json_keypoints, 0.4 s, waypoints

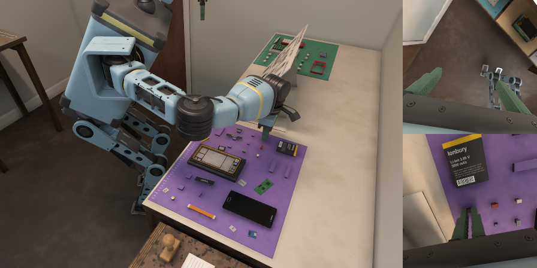R 571 -309 21, 0 0 -100, -44 -90 0, 8. L 345 429 209, 0 0 -100, 0 -100 0, 110. Base. Camera 332 -1022 689, 0 74 -68, 100 0 0
{"right": {"points": [570.3, -308.1, 140.5, 576.8, -296.1, 20.5, 564.5, -321.2, 20.6]}, "left": {"points": [345.4, 428.9, 328.5, 345.5, 363.9, 208.5, 345.4, 493.9, 208.5]}, "base": [0.0, 0.0, 0.000]}

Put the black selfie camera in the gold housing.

{"right": {"points": [566.3, -312.5, 155.8, 572.6, -300.7, 35.7, 560.5, -325.5, 35.8]}}
